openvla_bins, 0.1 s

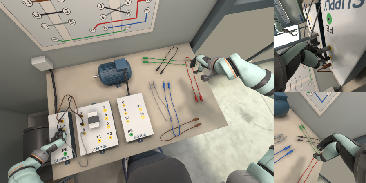R 277 -111 646, -6 33 94, -27 -91 30, 19, tips 13 24 104, 18 55 105, 3 55 105. L -374 193 647, -27 -57 78, -96 23 -17, 0, tips 13 -31 104, 14 -47 105, 5 -38 53. Base. Camera 781, 6 -33 -94

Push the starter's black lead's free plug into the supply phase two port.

128 128 128 128 128 128 62 128 128 128 128 128 128 128 128 128 127 129 130 128 128 128 0 128 128 128 128 128 128 128 128 128 128 128 128
